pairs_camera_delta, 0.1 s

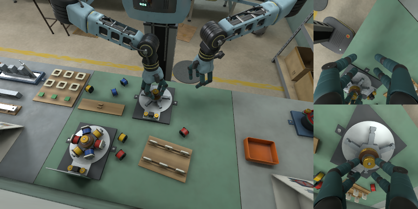R -8 -54 698, 10 68 73, 89 -38 24, 31, tips 19 -20 131, 19 27 132, -19 21 131, -19 -21 131. L 185 -110 694, 0 53 85, 42 77 -48, 38, tips 19 27 131, 19 -27 131, -19 -27 131, -19 27 131. Base. Camera 647, 0 -53 -85

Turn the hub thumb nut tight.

R: position x=+25 y=+16 z=-8 rotation rx=-0.3 ry=+0.0 rz=+0.3 grip=-7 thumb thumb_x=+0 thumb_y=+0 thumb_z=+0 index index_x=+0 index_y=-6 index_z=-1 middle middle_x=+0 middle_y=+0 middle_z=+0 ring ring_x=+0 ring_y=+0 ring_z=+0 | L: position x=+2 y=+3 z=+0 rotation rx=+0.1 ry=+0.0 rz=+0.0 grip=+1 thumb thumb_x=+0 thumb_y=+0 thumb_z=+0 index index_x=+0 index_y=+0 index_z=+0 middle middle_x=+0 middle_y=+0 middle_z=+0 ring ring_x=+0 ring_y=+0 ring_z=+0
